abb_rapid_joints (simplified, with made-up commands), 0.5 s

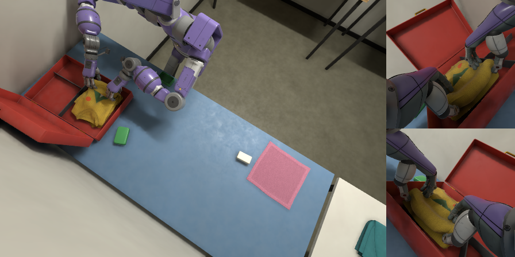R joints 92 78 -84 124 41 -31 46, 490 -219 858, 19 15 -97, 88 40 24, 36, tips 15 21 124, 21 73 125, 4 72 125, -13 71 121. L joints 88 14 -84 115 10 -93 82, 474 -94 859, 23 -8 -97, -96 14 -24, 37, tips 15 -21 124, 21 -73 125, 4 -72 125, -13 -72 122. Torso joints 381. Base. Camera 689 534 1899, -30 -14 -94, -61 79 8
T_ROB_R: MoveAbsJ [92.3,77.6,-84.5,123.8,40.5,-30.5,45.7], v10, fine, tool0;
T_ROB_R: g_MoveTo 36.2;
T_ROB_R: Set_thumb [15.1,21.3,124.4];
T_ROB_R: Set_index [20.6,73.0,125.0];
T_ROB_R: Set_middle [3.9,72.2,125.1];
T_ROB_R: Set_ring [-12.5,71.0,121.3];
T_ROB_L: MoveAbsJ [88.1,13.8,-83.9,115.3,9.7,-93.4,82.2], v10, fine, tool0;
T_ROB_L: g_MoveTo 36.5;
T_ROB_L: Set_thumb [15.1,-21.1,124.3];
T_ROB_L: Set_index [21.0,-73.0,125.4];
T_ROB_L: Set_middle [4.1,-72.2,125.0];
T_ROB_L: Set_ring [-12.7,-71.6,121.7];
Set_torso [381.3];
Set_base [0.0,0.0,0.0];

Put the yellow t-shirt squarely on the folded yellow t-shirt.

T_ROB_R: MoveAbsJ [92.6,77.6,-84.3,124.1,40.9,-30.8,45.5], v10, fine, tool0;
T_ROB_R: g_MoveTo 34.4;
T_ROB_R: Set_thumb [15.3,21.5,124.3];
T_ROB_R: Set_index [20.7,72.0,125.0];
T_ROB_R: Set_middle [4.1,71.8,125.1];
T_ROB_R: Set_ring [-12.5,71.8,121.3];
T_ROB_L: MoveAbsJ [88.3,13.8,-83.5,115.5,10.3,-93.5,81.8], v10, fine, tool0;
T_ROB_L: g_MoveTo 34.2;
T_ROB_L: Set_thumb [15.0,-21.8,124.2];
T_ROB_L: Set_index [21.1,-71.8,125.4];
T_ROB_L: Set_middle [4.2,-71.8,125.4];
T_ROB_L: Set_ring [-12.7,-72.1,121.6];
Set_base [0.0,0.2,0.0];
